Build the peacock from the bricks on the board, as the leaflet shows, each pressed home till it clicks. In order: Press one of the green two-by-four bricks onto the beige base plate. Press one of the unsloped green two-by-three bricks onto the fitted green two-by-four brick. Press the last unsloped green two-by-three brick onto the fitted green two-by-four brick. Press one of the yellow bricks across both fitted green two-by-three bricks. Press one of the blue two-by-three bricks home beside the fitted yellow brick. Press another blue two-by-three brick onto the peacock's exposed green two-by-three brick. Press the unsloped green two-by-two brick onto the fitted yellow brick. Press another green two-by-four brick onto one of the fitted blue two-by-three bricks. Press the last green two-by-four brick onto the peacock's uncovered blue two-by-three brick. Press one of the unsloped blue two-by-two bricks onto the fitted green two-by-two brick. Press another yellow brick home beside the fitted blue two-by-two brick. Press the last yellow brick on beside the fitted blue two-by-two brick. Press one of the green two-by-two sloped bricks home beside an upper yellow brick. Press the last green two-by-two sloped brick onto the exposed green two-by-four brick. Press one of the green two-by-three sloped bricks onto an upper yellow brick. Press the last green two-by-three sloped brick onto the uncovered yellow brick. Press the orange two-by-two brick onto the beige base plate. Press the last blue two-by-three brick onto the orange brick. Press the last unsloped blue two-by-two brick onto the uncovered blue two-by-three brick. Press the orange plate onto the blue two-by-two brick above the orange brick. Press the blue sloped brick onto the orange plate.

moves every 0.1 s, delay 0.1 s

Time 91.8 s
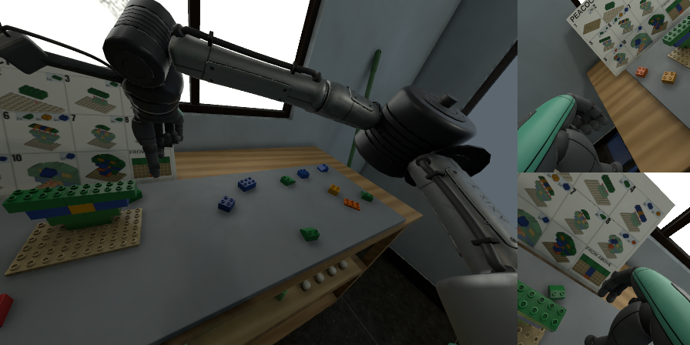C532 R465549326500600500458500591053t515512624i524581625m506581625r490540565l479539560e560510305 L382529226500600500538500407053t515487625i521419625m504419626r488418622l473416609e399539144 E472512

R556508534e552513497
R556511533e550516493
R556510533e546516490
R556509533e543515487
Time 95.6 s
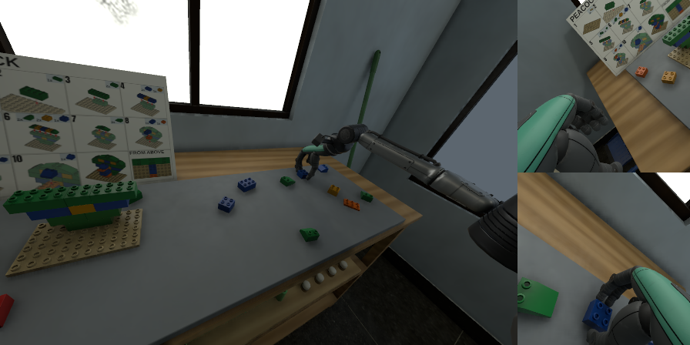C532 R558574384500600500458500591036t515520625i524571626m506572625r490540566l479539560e608531288 L382529226500600500538500407053t515487625i521419625m504419626r488418622l473416609e399539143 E472512

Rt500505500i500495500m500496500
Rt500505500i500494500m500496500
Rt499500500i500499500m500496501
Rm500499500
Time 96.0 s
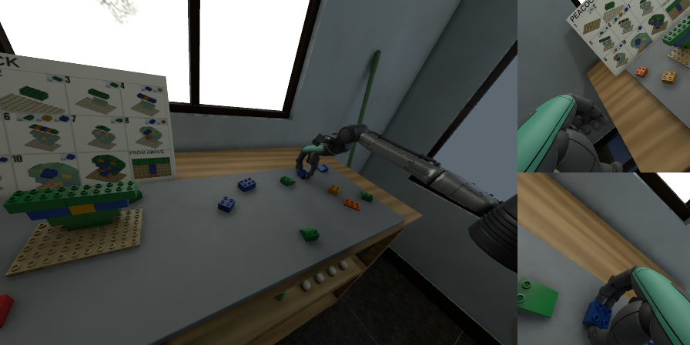C532 R558574384500600500458500591029t515523625i524566626m506568625r490540566l479539560e608531288 L382529226500600500538500407053t515487625i521419625m504419626r488418622l473416609e399539143 E472512

Rt501511498i499494499m500497499r500500499l500500499
Rt502521495i499490497m500494497r500500497l500500497
Rt503528492i498487496m500490496l501500497
Rt503526492i498487496r500500497
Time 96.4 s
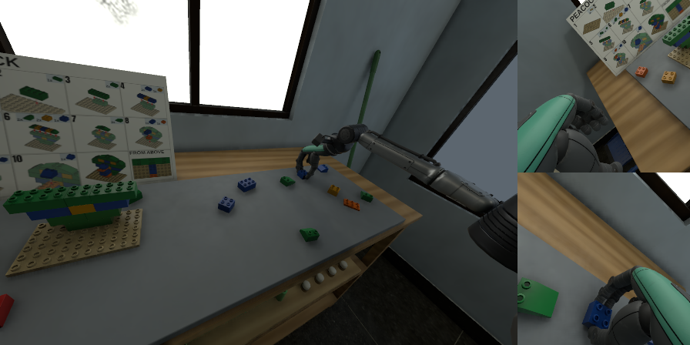C532 R558574384500600500458500591026t515525625i524566626m506567625r490540564l478539558e608531288 L382529226500600500538500407053t515487625i521419625m504419626r488418622l473416609e399539143 E472512

Ri498485496m500489496r500500497l501501498
Rl501501498
Rr500500497l500500498
Rr500500497l500500498
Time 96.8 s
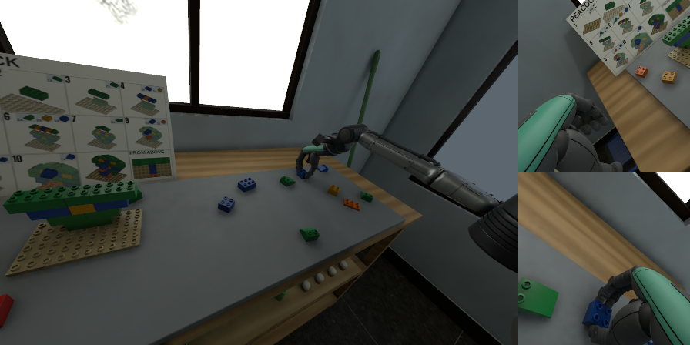C532 R558574384500600500458500591025t515525625i524566626m507567625r490540561l479540555e608531288 L382529226500600500538500407053t515487625i521419625m504419626r488418622l473416609e399539143 E472512

hold
Rm499489496r500501497l500501498
hold
hold
Rr499501499l500501499
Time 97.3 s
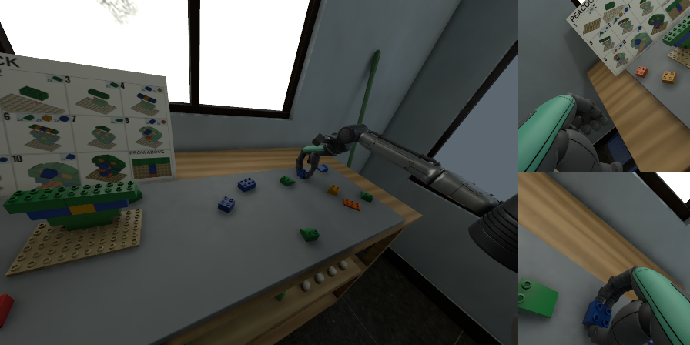C532 R558574384500600500458500591025t515525625i524566626m506567625r490541557l478541552e608531288 L382529226500600500538500407053t515487625i521419625m504419626r488418622l473416609e399539143 E472512

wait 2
R498492499r500502499l500501499
R495484496
R483479489
R470477482
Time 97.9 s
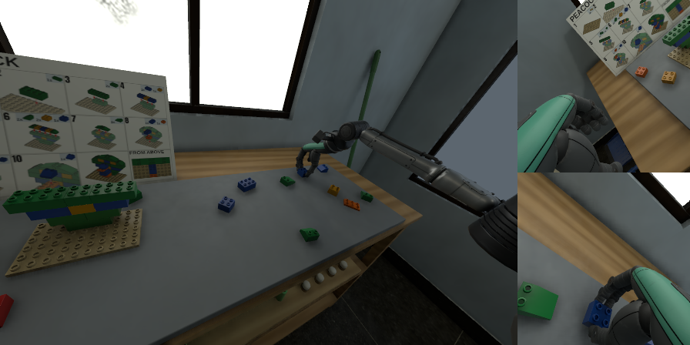C532 R556570382500600500458500591025t515525625i524566626m506567625r490543556l478542551e608530288 L382529226500600500538500407053t515487625i521419625m504419626r488418622l473416609e399539143 E472512

R456481474
R448487469e494492506
R445489467
R445489466
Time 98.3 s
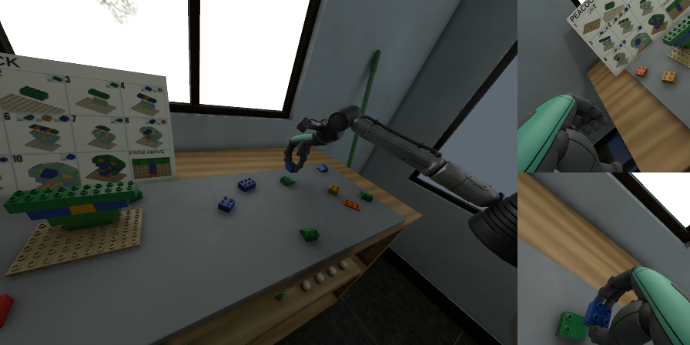C532 R537562371500600501458500591025t515525625i524566626m506567625r490543556l478542551e606527290 L382529226500600500538500407053t515487625i521419625m504419626r488418622l473416609e399539144 E472512

R444490466499499500500
R444490466
R444490466e475487516
R445490465e470483516
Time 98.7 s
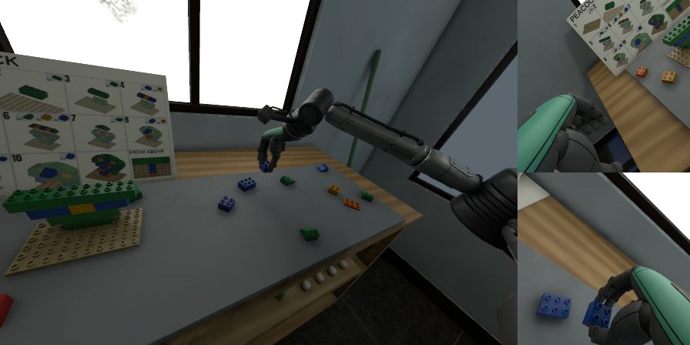C532 R513558356500600500457500590025t515525625i524566626m506567625r490543556l478542551e597523297 L382529226500600500538500407053t515487625i521419625m504419626r488418622l473416609e399539143 E472512

R445489466e466484516
R445490466500499500500t504525492i498485495e461485516
R444490466e457485514
R444490465e454484511
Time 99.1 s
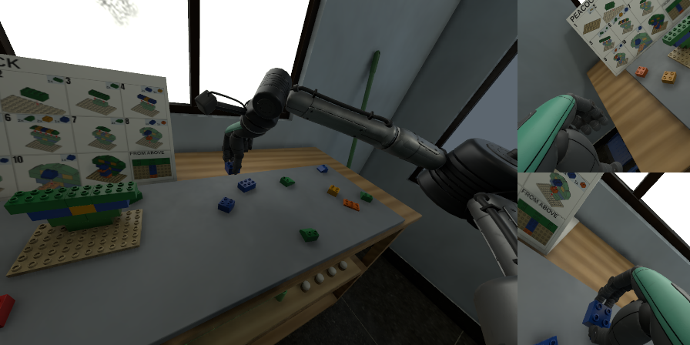C532 R489554341501600500457500590025t515525625i524565626m506567625r490543556l478542551e580516303 L382529226500600500538500407053t515487625i521419625m504419626r488418622l473416609e399539144 E472512

R445489465e451484508
R445489465e448485504
R445490466e446487500
R445490466e445489496
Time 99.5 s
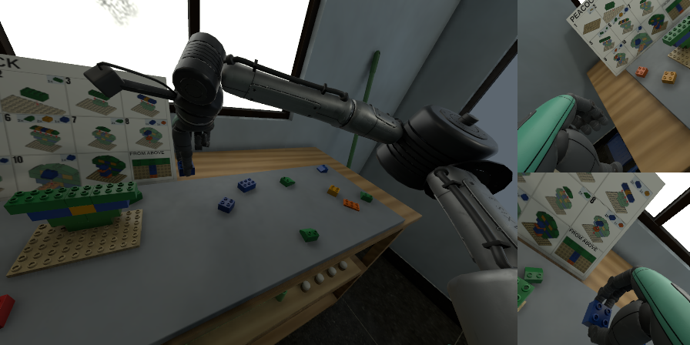C532 R465550326501600500457500590025t516525625i525565626m506566625r490543556l478542551e557510305 L382530226500600500538500407053t515487625i521419625m504419626r488418622l473416609e399539144 E472512

R445491466e443490491
R447490466e447489486
R455496470e454493485
R464503477500499500500
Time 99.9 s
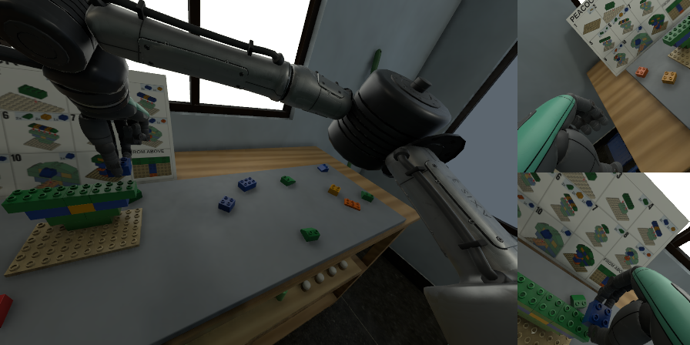C532 R442546311501600500457500590025t516525625i525565626m506566625r490543556l478542551e534506300 L382529226500600500538500407053t515487625i521419625m504419626r488418622l473416609e399539143 E472512

R478508487
R491509495
R499506499
hold
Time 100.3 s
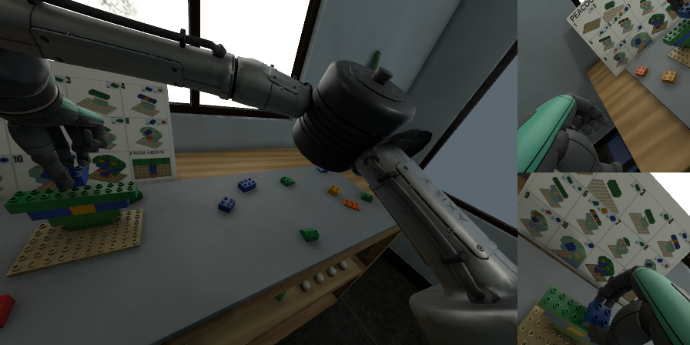C532 R434549306502600500456501590025t516525625i525565626m506566625r490543556l478542551e528507298 L382530226500600500538500407053t515487625i521419625m504419626r488418622l473416609e399539143 E472512

hold
hold
R501504501500503502500
R502507501500505502500
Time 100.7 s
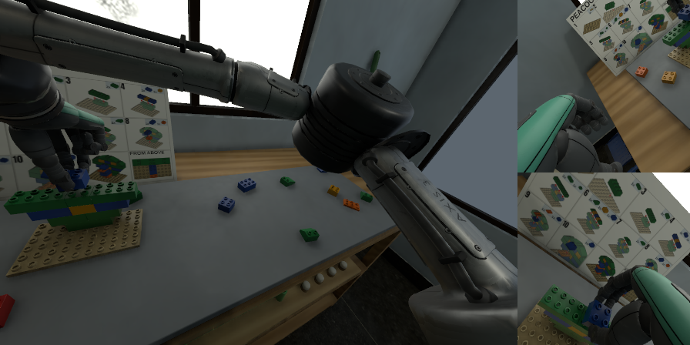C532 R434549306501600500457500590025t516525625i525565626m506566625r490543556l478542551e528508298 L382530226500600500538500407053t515487625i521419625m504419626r488418622l473416609e399539143 E472512

R501506500
R500503500500501501500
R500502500
R501503500
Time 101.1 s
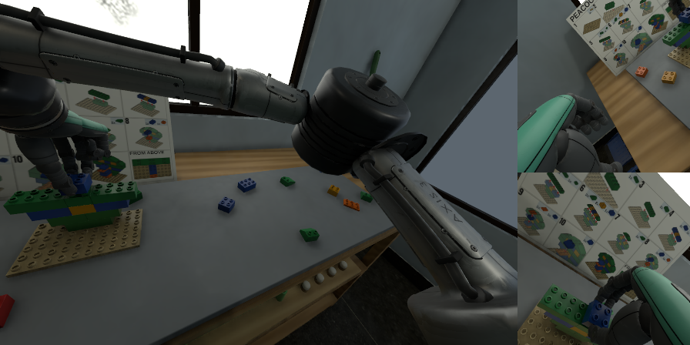C532 R434552307499600500460500592025t516525625i525565626m506566625r490543556l478542551e529509299 L382530226500600500538500407053t515487625i521419625m504419626r488418622l473416609e399539143 E472512

R501504500
R500505500500500499500
R500507500
R500509500499500499500
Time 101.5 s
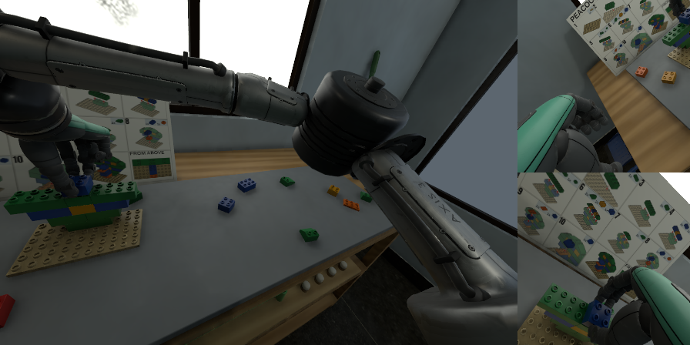C532 R434553307499600500460499592025t516525625i525565626m506566625r490543556l478542551e528509299 L382530226500600500538500407053t515487625i521419625m504419626r488418622l473416609e399539144 E472512

hold
hold
R500504500t503520495i498489497m499493498
R500501500500500500500t501507499i499496499m500497499
Rt500499500i500501500m500501500
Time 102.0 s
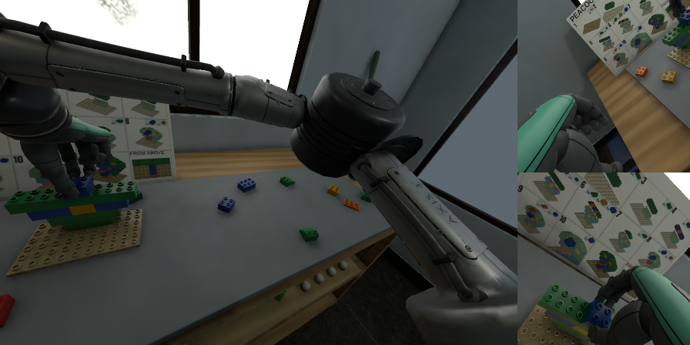C532 R434553307499600500461500592027t516524625i524566626m506566625r490543556l478542551e528510299 L382530226500600500538500407053t515487625i521419625m504419626r488418622l473416609e399539143 E472512

R500499500t500499500i500501500
R502493501t500499500i500502500m500502500
R507487502500499500500t500498500i500502500m500502500
R521484507500498500500t500495500i500507500m500506500r500499501l500499501e522492505
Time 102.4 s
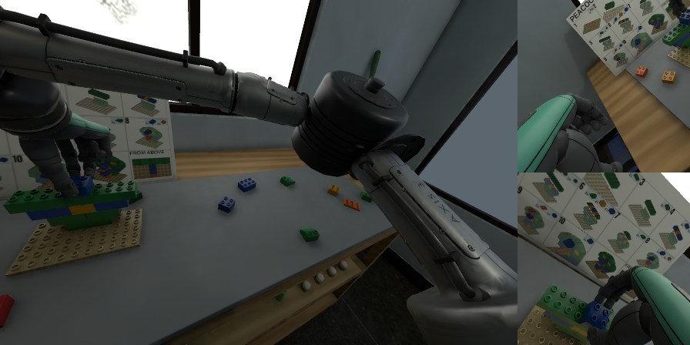C532 R435551307499600500460500592031t516522625i524568626m506568625r490543556l478542551e530509299 L382529226500600500538500407053t515487625i521419625m504419626r488418622l473416609e399539143 E472512

R535487513500496500500t500491499i500512499m500511500r500499502l501498504e538493510
R549495520500495500500t500491499i499513499m500511500r500498506l500498503e552501514
R559503523500494500500i499508500r500499504l501498505e563509514
R563508524500494499500r500497504l500500503e567513509
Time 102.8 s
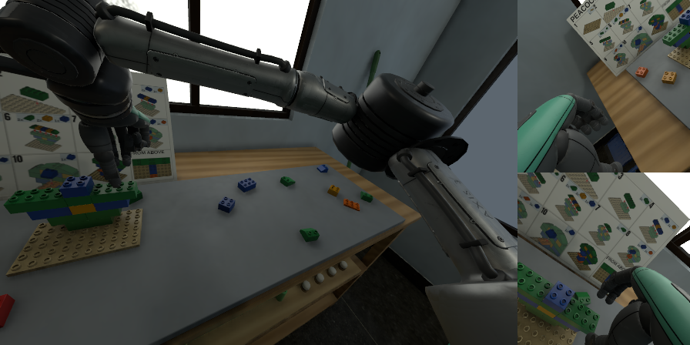C532 R458549316499600500453499588053t516512624i524581625m506580625r490541561l478540555e551509304 L382529226500600500538500407053t515487625i521419625m504419626r488418622l473416609e399539143 E472512

R563508525500493499500r500499505l500500503e568515502
R563508524499493499500l500500502e567517495
R563508524499494499500t499500501e564519489
R563507524500494499500r500500502l501500501e561520483
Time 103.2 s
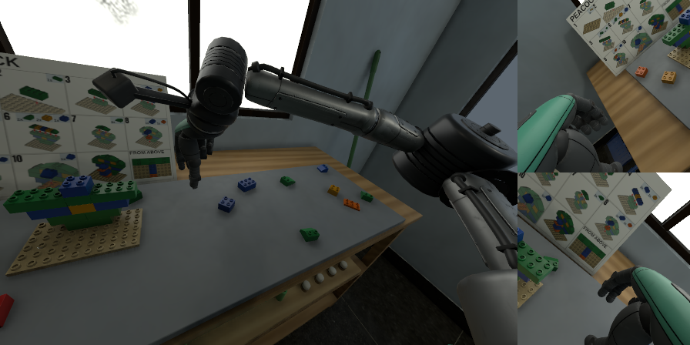C532 R482552325499600500445500584054t515512624i524581626m506581625r490540565l478540558e581516303 L382529226500600500538500407053t515487625i521419625m504419626r488418622l473416609e399539143 E472512

R563508525500493499500m500501500r500500501l501500501e557521477
R563507524500493499500t500501500e552520473
R563507524500494500500e546519470
R563509524499494499500l500499501e540519469
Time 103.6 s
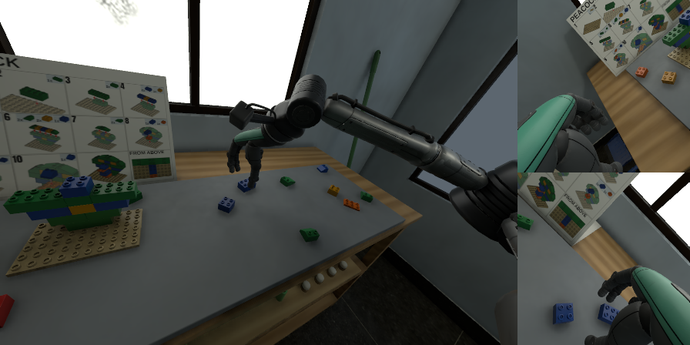C532 R509555336499600500437499578053t515512625i524581626m506581625r490540566l479540559e604525292 L382529226500600500538500407053t515487625i521419625m504419626r488418622l473416609e399539144 E472512

R563508524500494499500e533517469
R562508524500493499500
R563507524500493500500
R563507524500494500500
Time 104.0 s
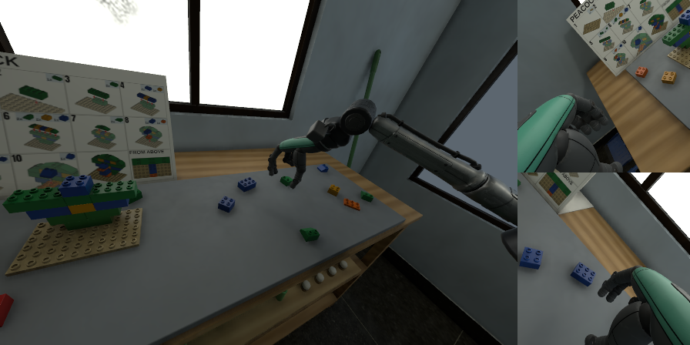C532 R536559346499600500429500571053t515513625i524581626m506582625r490540566l479539560e617532278 L382529226500600500538500407053t515487625i521419625m504419626r488418622l473416609e399539144 E472512

R563508524500494499500
R563508523500493499500
R563508523500493499500
R560508523500494499500
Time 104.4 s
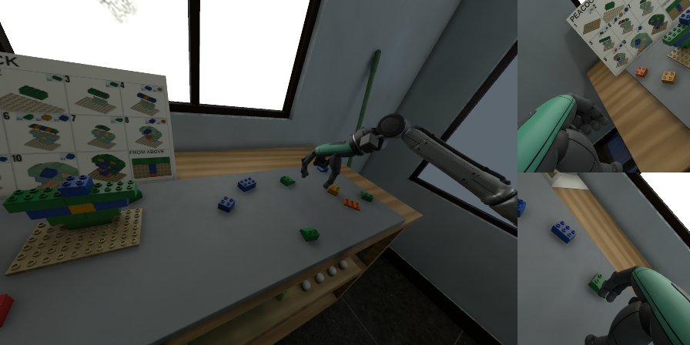C532 R563562357499600500423500564053t515513625i524581626m506582625r490540566l479539560e621534272 L382529226500600500538500407053t515487625i521419625m504419626r488418622l473416609e399539143 E472512

R555507521500494499500
R541505515501496499500
R526503509501497499500
R513501504
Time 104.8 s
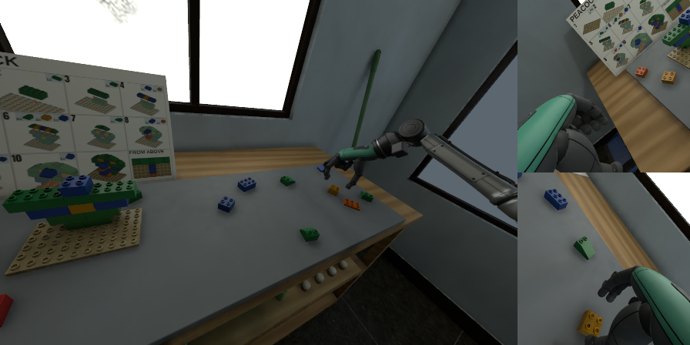C532 R581564364500600500419500558053t515513625i524581626m506582625r490540566l479539560e620534273 L382529226500600500538500407053t515487625i521419625m504419626r488418622l473416609e399539143 E472512

hold
hold
hold
hold
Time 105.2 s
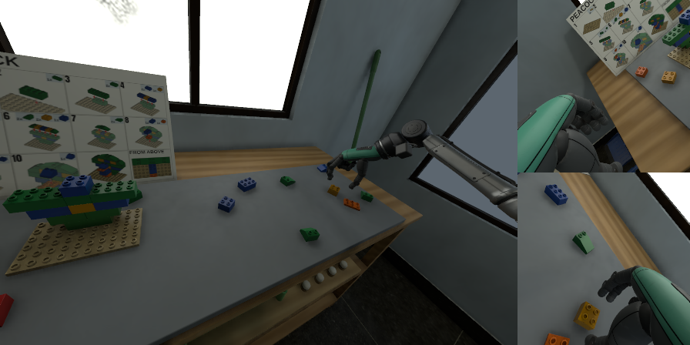C532 R583565364500600500419500558053t515513625i524581626m506582625r490540566l479539560e620534273 L382529226500600500538500407053t515487625i521419625m504419626r488418622l473416609e399539143 E472512

R497508502t500503500i500497500m500498501
R496516503500499500500t500505500i500495500m500495501
R497520502m500495500
R499519501t500504500i500494500m500494500
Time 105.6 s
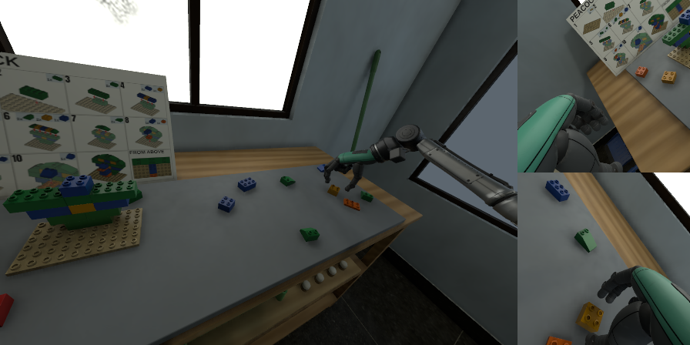C532 R581570365500600500418500557045t515516625i524577626m506578626r490540566l479539560e620534274 L382529226500600500538500407053t515487625i521419625m504419626r488418622l473416609e399539143 E472512

R500512500t500504500i500494500m500494500
R500505499t500504500i500494500m500495500
Rt500504500i500493500m500494500
Rt500504500i500493500m500494500
